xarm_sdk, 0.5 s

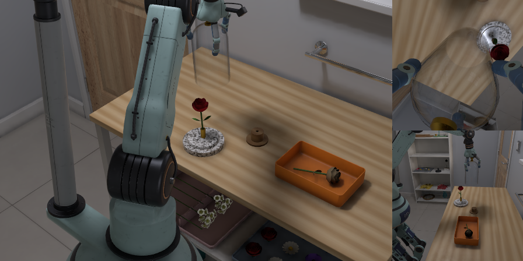R 530 285 329, 12 17 -98, -99 9 -10, 102, tips 0 -61 147, 49 29 147, -51 30 147. Base. Camera -596 -704 1134, 58 55 -61, 66 -75 -5
arm.set_servo_cartesian([529.7, 284.7, 329.1, -174.0, 10.2, -94.3])
arm.set_gripper_position(609)
arm.move_thumb(0.0, -60.9, 147.0)
arm.move_index(49.4, 28.9, 146.9)
arm.move_middle(-50.7, 29.5, 147.1)
base.move(0.0, 0.0, 0.0)

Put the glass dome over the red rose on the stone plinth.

arm.set_servo_cartesian([503.2, 275.2, 333.2, -174.4, 10.0, -94.2])
arm.set_gripper_position(520)
arm.move_thumb(0.0, -35.7, 145.3)
arm.move_index(16.4, 9.4, 140.7)
arm.move_middle(-18.8, 12.3, 142.1)
base.move(0.1, 0.0, 0.0)
